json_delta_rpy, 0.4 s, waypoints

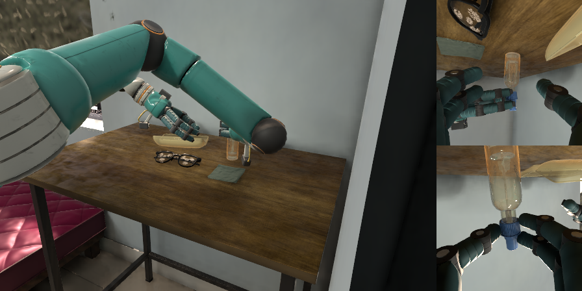R 668 -260 95, 75 63 -21, -64 77 6, 17, tips 0 -17 146, 12 18 147, -12 15 147. L 619 -155 84, 33 -74 -59, 91 41 -1, 60, tips 0 39 146, 12 -37 147, -12 -37 147. Camera -61 -568 323, 85 41 -34, 45 -89 3

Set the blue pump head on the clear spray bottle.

{"right": {"position": {"x": 0.1, "y": 0.0, "z": -6.2}, "rotation": {"roll": 0.0, "pitch": 0.3, "yaw": -0.1}, "grip": 0.01, "thumb": {"thumb_x": 0.0, "thumb_y": 9.0, "thumb_z": -3.2}, "index": {"index_x": 0.0, "index_y": -7.4, "index_z": -2.3}, "middle": {"middle_x": 0.0, "middle_y": -6.9, "middle_z": -2.5}}, "left": {"position": {"x": 0.2, "y": -0.2, "z": -0.2}, "grip": 0.48, "thumb": {"thumb_x": 0.0, "thumb_y": -0.2, "thumb_z": 0.2}, "index": {"index_x": 0.0, "index_y": -0.4, "index_z": 0.0}, "middle": {"middle_x": 0.0, "middle_y": -0.4, "middle_z": 0.0}}}
